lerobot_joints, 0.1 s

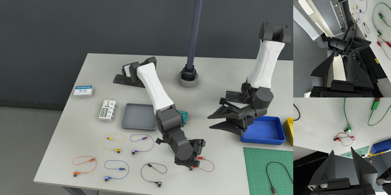R joints 36 50 53 50 61 -37, 465 74 54, 2 63 -78, -99 14 8, 50. L joints 4 -15 162 -57 42 58, 343 128 164, 61 -79 0, 42 32 -85, 40. Camera 848 53 919, -59 -21 -78, -25 97 -6
{"right_j1.pos": 36.5, "right_j2.pos": 49.6, "right_j3.pos": 53.3, "right_j4.pos": 50.4, "right_j5.pos": 60.8, "right_j6.pos": -37.0, "right_grip.pos": 67, "left_j1.pos": 4.0, "left_j2.pos": -15.1, "left_j3.pos": 162.2, "left_j4.pos": -57.3, "left_j5.pos": 41.8, "left_j6.pos": 58.2, "left_grip.pos": 54}

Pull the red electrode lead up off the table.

{"right_j1.pos": 36.5, "right_j2.pos": 49.7, "right_j3.pos": 53.1, "right_j4.pos": 50.4, "right_j5.pos": 60.7, "right_j6.pos": -37.0, "right_grip.pos": 52, "left_j1.pos": 4.0, "left_j2.pos": -15.1, "left_j3.pos": 162.2, "left_j4.pos": -57.5, "left_j5.pos": 41.8, "left_j6.pos": 58.2, "left_grip.pos": 54}
